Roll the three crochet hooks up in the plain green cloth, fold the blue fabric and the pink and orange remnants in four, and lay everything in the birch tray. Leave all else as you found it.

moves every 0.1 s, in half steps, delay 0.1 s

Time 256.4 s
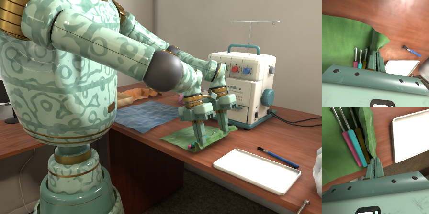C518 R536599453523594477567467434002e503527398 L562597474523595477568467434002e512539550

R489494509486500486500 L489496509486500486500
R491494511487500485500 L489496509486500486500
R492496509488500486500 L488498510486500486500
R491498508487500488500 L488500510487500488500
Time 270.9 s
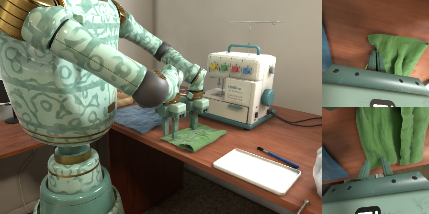C518 R511603478500600500571500430032e496541407 L537606501500600500571500430002e505535564

R506500495
R505500496
R503498497
hold
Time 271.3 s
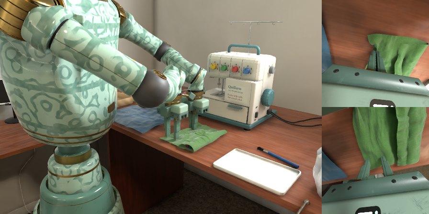C518 R512603477500600500571500430032e496540406 L537606501500600500571500430002e505535564

hold
R500500500
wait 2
R497504503
R495508507
R494510508
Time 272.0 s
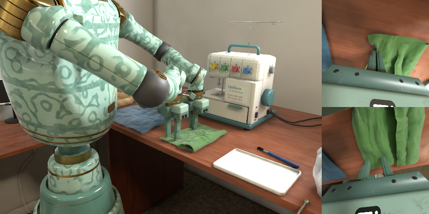C518 R512604477500600500571500430032e496541407 L537606501500600500571500430002e505535564

R494510505
hold
R498502501
hold
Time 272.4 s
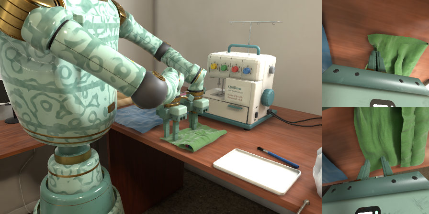C518 R511605478500600500571500430032e495542407 L537606501500600500571500430002e505535564

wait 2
R500502500
R500504500
R500506500
R500506500
